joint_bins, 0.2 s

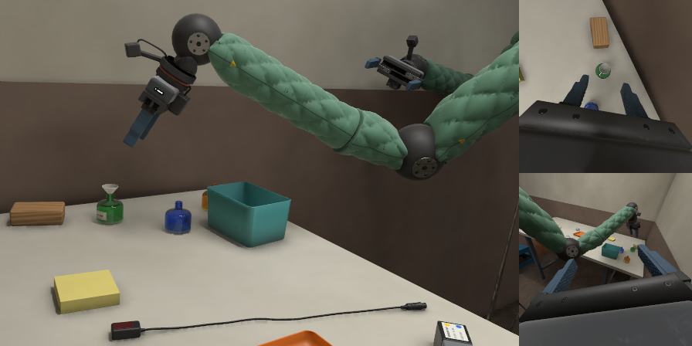R joints 2 58 -28 139 104 -21 106, 505 -116 306, 33 94 -7, 89 -28 36, 110. L joints 39 -9 26 86 -15 -88 164, 957 389 173, 50 6 -86, 16 -99 2, 59. Torso joints 817. Camera 550 1240 352, 19 -95 -24, -97 -22 8

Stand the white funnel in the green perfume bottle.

done
